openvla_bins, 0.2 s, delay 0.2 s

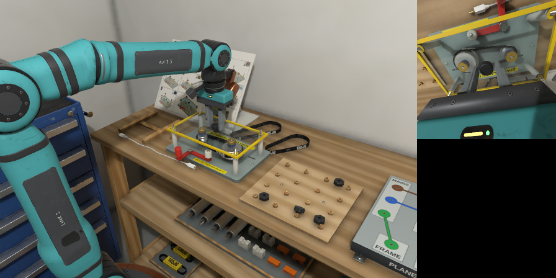R 23 -47 1059, 5 86 51, -76 -30 57, 36. Camera 612, -5 -86 -51

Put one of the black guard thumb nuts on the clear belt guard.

133 125 114 129 142 136 90
